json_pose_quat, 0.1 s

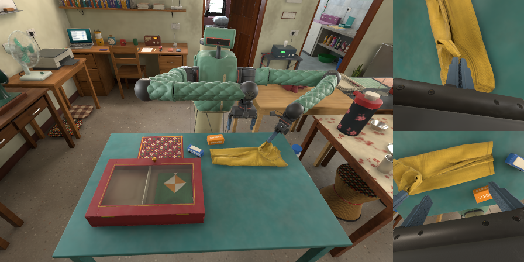R 686 48 222, 0 0 -100, 0 -100 0, 110. L 667 243 111, 21 -50 -84, -76 46 -46, 3. Base. Camera 1438 -239 813, -77 6 -63, 5 100 3
{"right": {"position": [0.686, 0.048, 0.222], "rotation": [0.001, -1.000, 0.001, 0.000], "gripper": 0.110}, "left": {"position": [0.667, 0.243, 0.111], "rotation": [0.025, 0.439, -0.853, 0.282], "gripper": 0.003}, "base": [0.000, 0.000, 0.000]}

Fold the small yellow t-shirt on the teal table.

{"left": {"position": [0.688, 0.242, 0.136], "rotation": [0.061, 0.503, -0.825, 0.250], "gripper": 0.000}}
